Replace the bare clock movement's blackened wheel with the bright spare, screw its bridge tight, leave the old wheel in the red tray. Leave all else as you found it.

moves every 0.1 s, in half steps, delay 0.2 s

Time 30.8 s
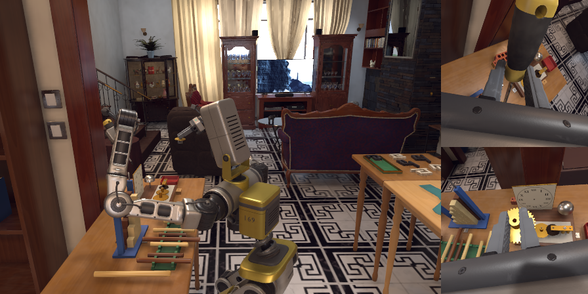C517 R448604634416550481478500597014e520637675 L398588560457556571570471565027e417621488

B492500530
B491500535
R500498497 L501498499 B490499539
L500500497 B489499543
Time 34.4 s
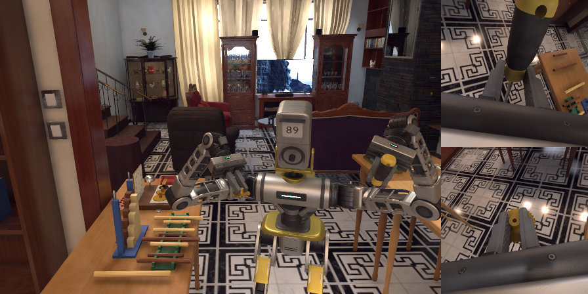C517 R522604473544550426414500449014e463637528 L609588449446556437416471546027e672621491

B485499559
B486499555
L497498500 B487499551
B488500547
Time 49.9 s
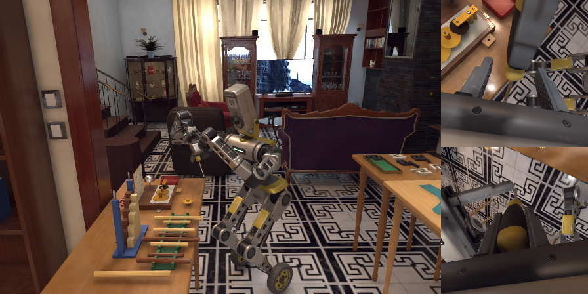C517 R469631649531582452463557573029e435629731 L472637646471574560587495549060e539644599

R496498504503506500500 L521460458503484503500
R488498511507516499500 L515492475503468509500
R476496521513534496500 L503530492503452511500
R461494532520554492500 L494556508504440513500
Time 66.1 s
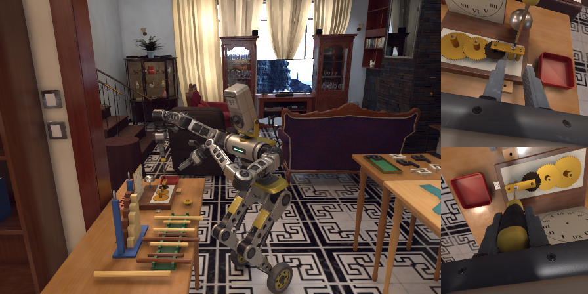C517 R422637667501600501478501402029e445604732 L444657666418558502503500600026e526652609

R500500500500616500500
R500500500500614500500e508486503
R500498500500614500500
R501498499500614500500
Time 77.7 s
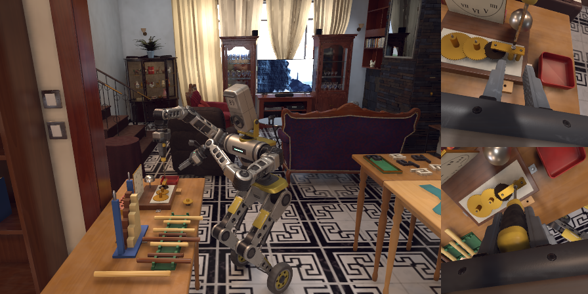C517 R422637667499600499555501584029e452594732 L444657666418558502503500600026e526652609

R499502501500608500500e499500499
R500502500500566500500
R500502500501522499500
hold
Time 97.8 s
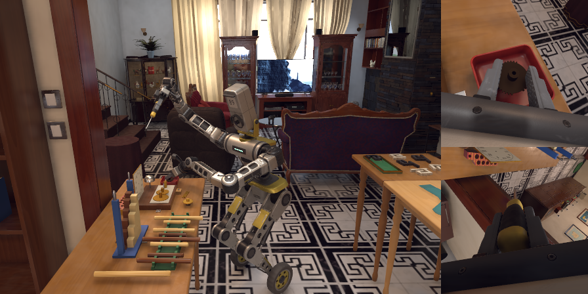C517 R410583696471564429549446431029e445604775 L422682702430557543552500585034e512666630

L543482409500476500500
L550490394500470500500
L555496387501468499500
L555498384501468499500
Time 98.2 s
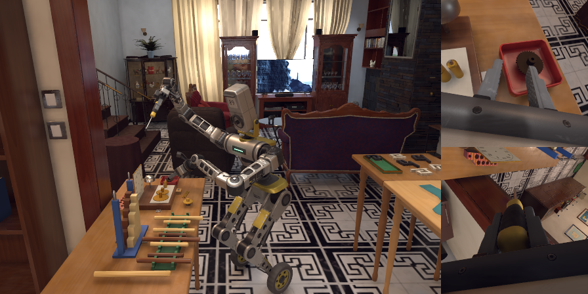C517 R410583696471564429549446431029e445604775 L431678684424557531537500593034e521665617

L555498384500468500500
L555500384499468499500
L555500384499468499500e577496454
L553498388500468500500e577494459
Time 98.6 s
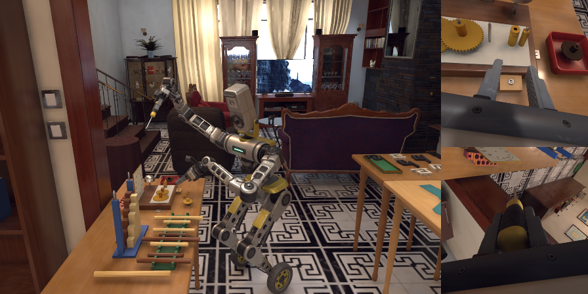C517 R410583696471564429549446431029e445604775 L443677659419557512514499599034e538668605

L549498398500472500500e573492466
L544498408500474497500
L535498427499480499500
L525500451500486500500
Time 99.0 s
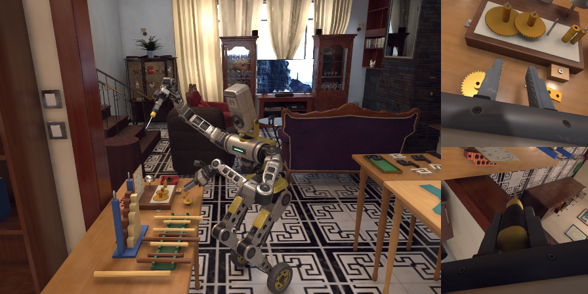C517 R410583696471564429549446431029e445604775 L454676636418557494492499600034e554666597

L512500472500492500500
L504500490
hold
L500500500
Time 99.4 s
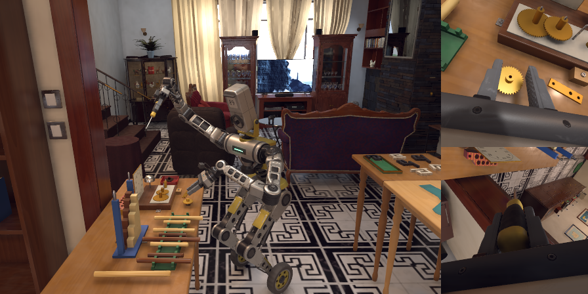C517 R410583696471564429549446431029e445604775 L458676629419557488485500599034e559665596

hold
L497508500
L494524500
L492534500
L492536500
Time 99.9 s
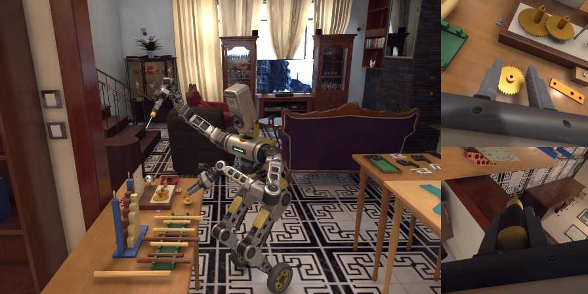C517 R410583696471564429549446431029e445604775 L457679629419557488485500599034e559667596

L492530500
L494522500
L497514500
hold
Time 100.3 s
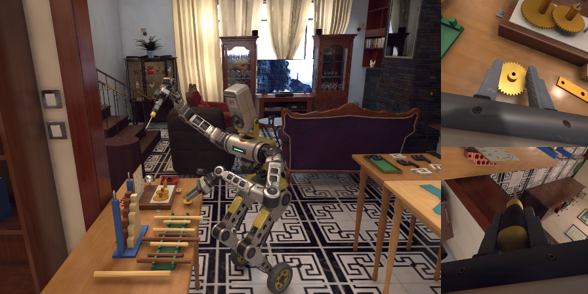C517 R410583696471564429549446431029e445604775 L455685629419557488485500599034e559670598

hold
L500500500500498500466
hold
hold
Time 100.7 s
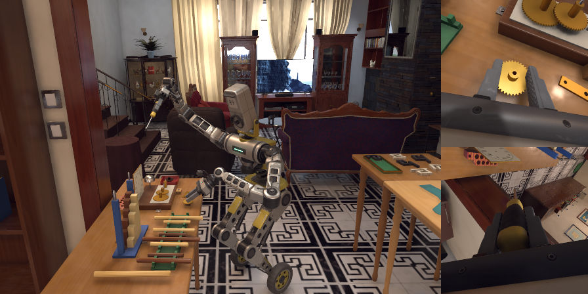C517 R410583696471564429549446431029e445604775 L455686629419557487484500599017e559671598

hold
hold
hold
L500480500
L496462504500502500500
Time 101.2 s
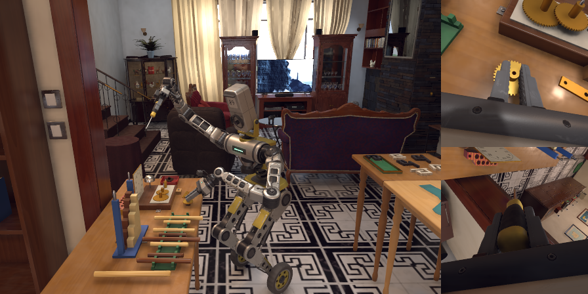C517 R410583696471564429549446431029e445604775 L455686629419557487484500599014e559671598

L471448525500510500500e460470499
L447444546500516500500e433468508
L428442561499522501500e415466521
L419444569499526501500
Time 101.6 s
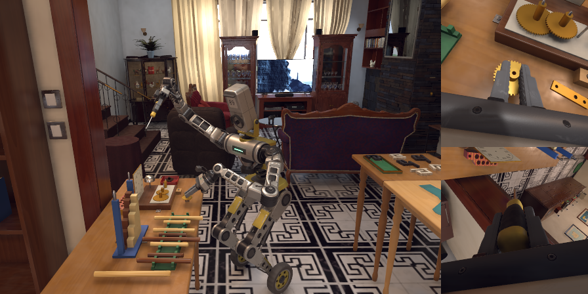C517 R410583696471564429549446431029e445604775 L451678632419558491489500599014e550665598

L416448572500526500500
L419454572500526500500
L425470563500524503500
L437490550500518503500
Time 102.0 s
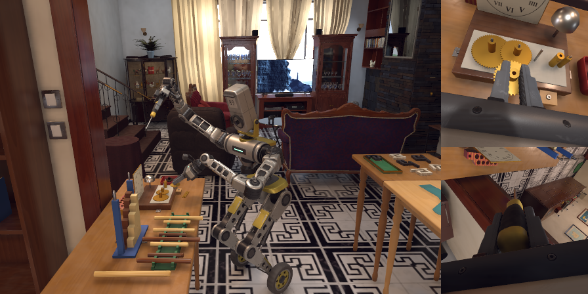C517 R410583696471564429549446431029e445604775 L433666648419558506508500600014e531658606

L456504529501510501500
L474510514
L489508503500500500500
hold
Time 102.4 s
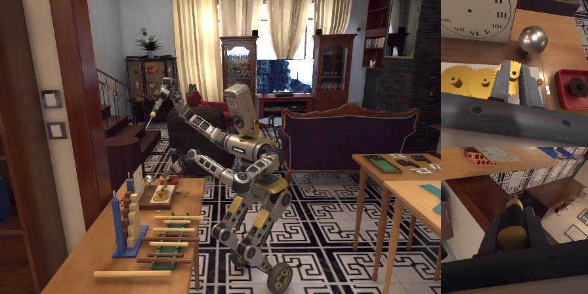C517 R410583696471564429549446431029e445604775 L421664657420557516519500598014e523657613

hold
hold
L503504500
L504508499
L501510499
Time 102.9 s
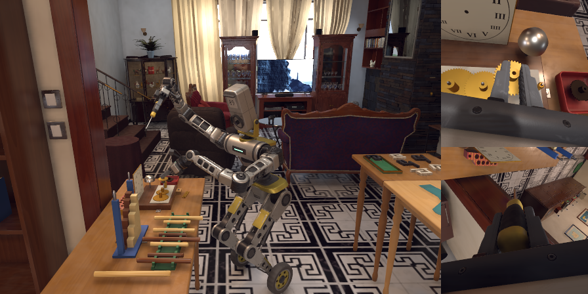C517 R410583696471564429549446431029e445604775 L420665657420557516519500598014e523657613

L500510500
L500510500
L500510500
hold
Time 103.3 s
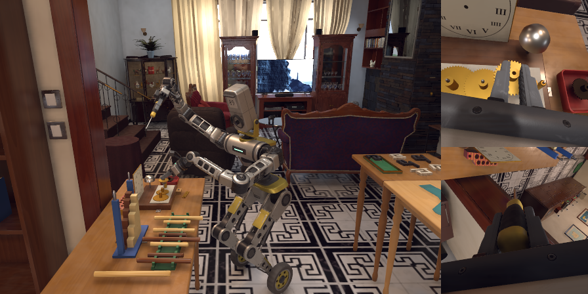C517 R410583696471564429549446431029e445604775 L420667657420557516519500598014e523658613

L501502499
hold
hold
L501514499
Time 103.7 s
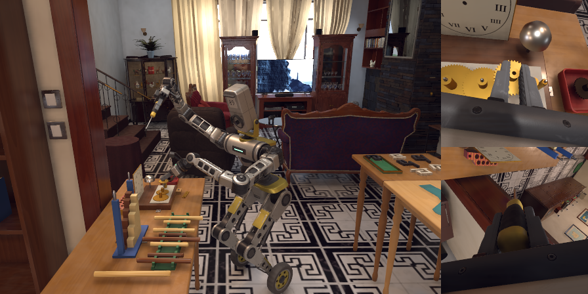C517 R410583696471564429549446431029e445604775 L420669657420557516519500598014e524659613

L501530499
L501536499
L501532499
L501524499
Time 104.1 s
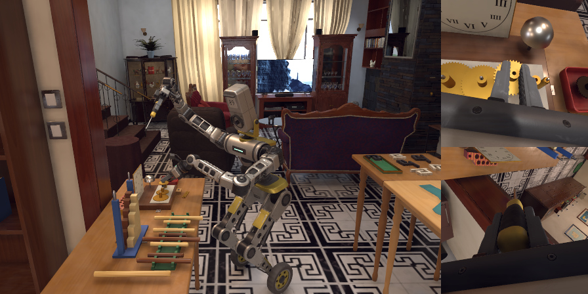C517 R410583696471564429549446431029e445604775 L420673657419557516519500598014e524662613

L501516499
L501510499
hold
hold
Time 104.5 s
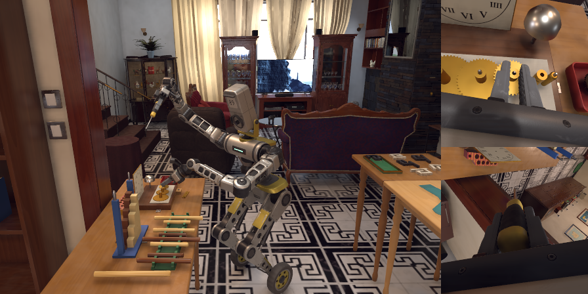C517 R410583696471564429549446431029e445604775 L420677657420557516519500598014e525664613

L501502499500500500515
hold
hold
hold
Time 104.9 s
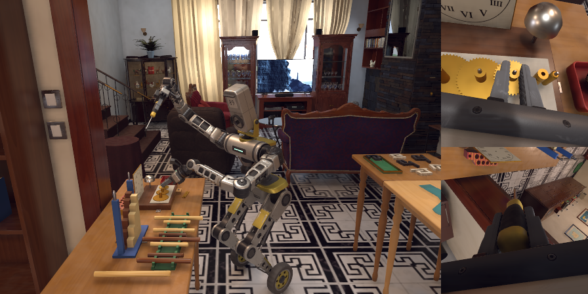C517 R410583696471564429549446431029e445604775 L420678657419557516519500598029e525664613

L507494499
L520484498
L541484497
L565494499
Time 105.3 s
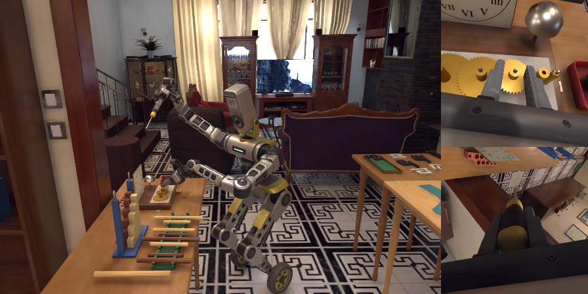C517 R410583696471564429549446431029e445604775 L422677656419557516519500598029e526664612

L585514505500500500540
L600538512500500500540e569530468
L597548515500502500540e568530473
L578540512500502500531
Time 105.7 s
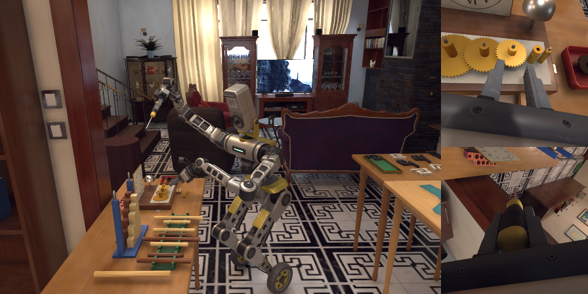C517 R410583696471564429549446431029e445604775 L437678657419557516519500598046e538668605

L549528508
L521512505
hold
L500500500
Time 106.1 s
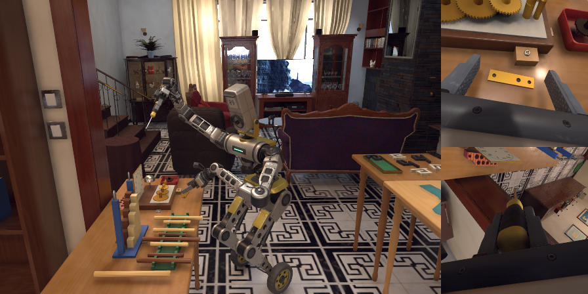C517 R410583696471564429549446431029e445604775 L452685659419557516520500598092e547672602

hold
L497506500
L490518501500500497500
L489526503
L490526504
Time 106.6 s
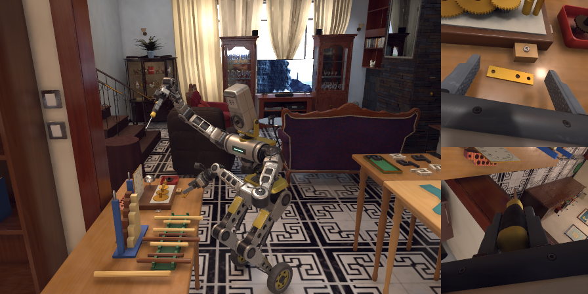C517 R410583696471564429549446431029e445604775 L452686659420557516520500598092e546673603

L494522503
L496518501
L497510500
hold
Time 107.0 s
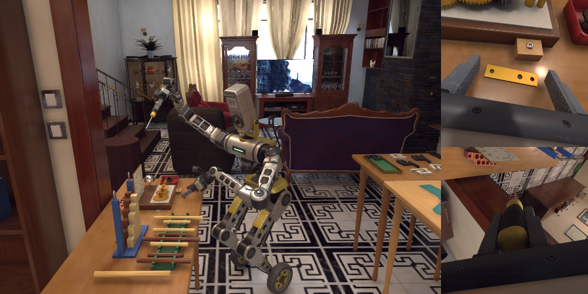C517 R410583696471564429549446431029e445604775 L450691660420558516520500598092e546675604

hold
L500500500500500500460
L500500500500500500460
L500500500500500500460
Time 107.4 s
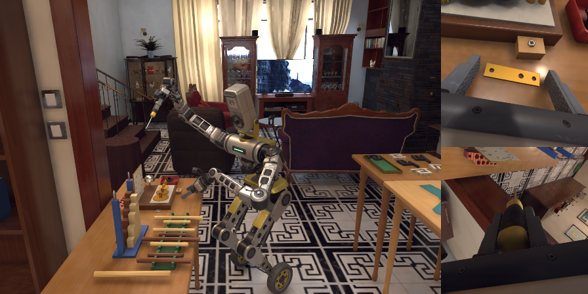C517 R410583696471564429549446431029e445604775 L449692660420558516520500598088e546675604

L500500500500500500490
L500500500500500500490
L500500500500500500490
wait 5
L500480500
L493458501500498500500
L463442505500492500500
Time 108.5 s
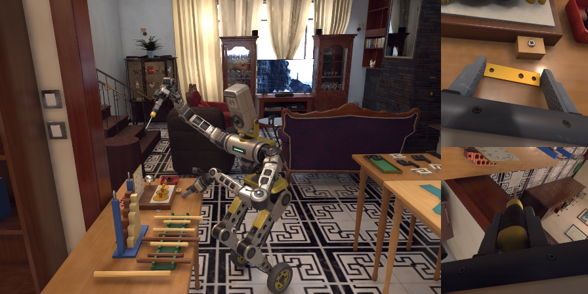C517 R410583696471564429549446431029e445604775 L449691660420558516520500598077e546675604

L432436510500486500500e422462528
L416430514500484500500e410452539
L415432515500484500500
L421454512500484500500
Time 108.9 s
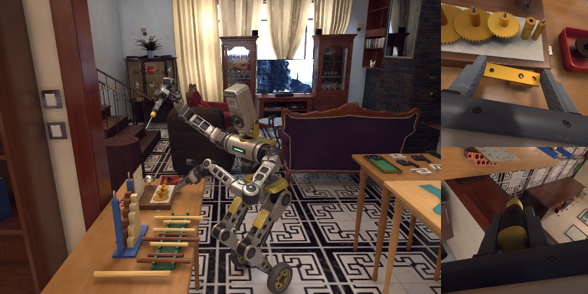C517 R410583696471564429549446431029e445604775 L436677662419558509511500599077e531667609

L432478510499488501500
L453498506500494503500
L474508502
L490508498500498500500
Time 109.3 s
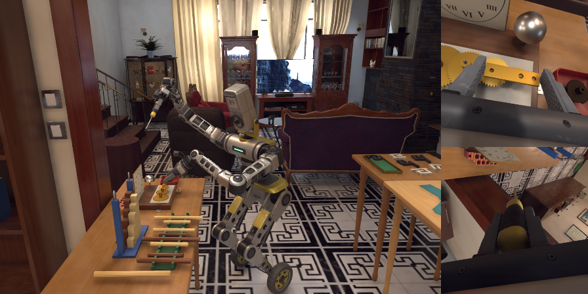C517 R410583696471564429549446431029e445604775 L422671664419558502503500600077e519661618

hold
L500500500
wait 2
L500502500
L501504501
L501508501
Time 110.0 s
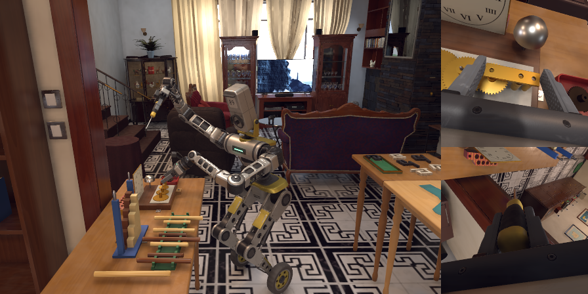C517 R410583696471564429549446431029e445604775 L420672664419558501502500600077e518662619

L500510500
L501510499
L501508499
L500506500
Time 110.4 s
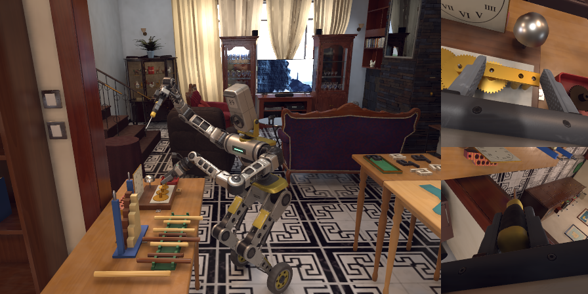C517 R410583696471564429549446431029e445604775 L421674664419558501502500600077e519663619

hold
hold
L500500500500500500515
hold
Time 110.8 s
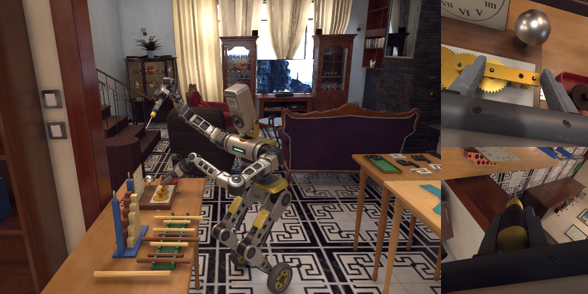C517 R410583696471564429549446431029e445604775 L421674664418558502502500600077e519663619

hold
hold
L503500500
L514496500
L530494499500502500500
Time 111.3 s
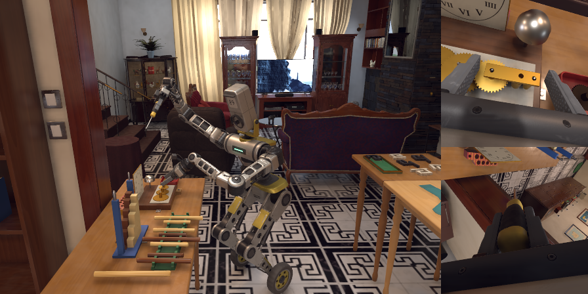C517 R410583696471564429549446431029e445604775 L421674664418558502502500600092e519663619

L547498502500510500500
L559506504500520500460
L562520507500534500460
L556532513501540501460
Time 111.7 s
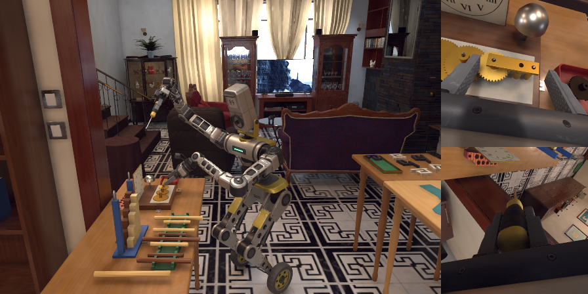C517 R410583696471564429549446431029e445604775 L429674665419558506507500600092e525665613

L538538511501532501465
L520536506500520500500
L507534502
L500530500500502500500
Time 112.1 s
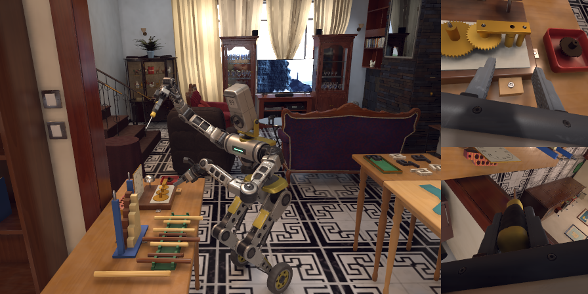C517 R410583696471564429549446431029e445604775 L439681666422557526531500595052e535669607

L497522500
L499514501
hold
hold
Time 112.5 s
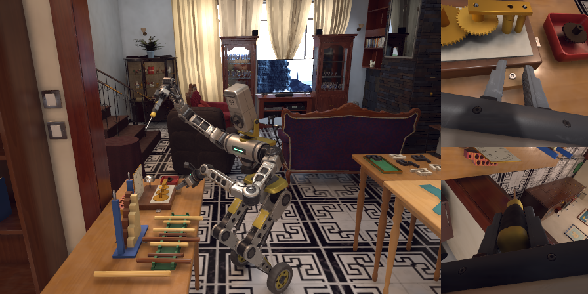C517 R410583696471564429549446431029e445604775 L439687667423557528533500594025e537672608

hold
L500500500500500500476
L499500499499498499500
hold
hold
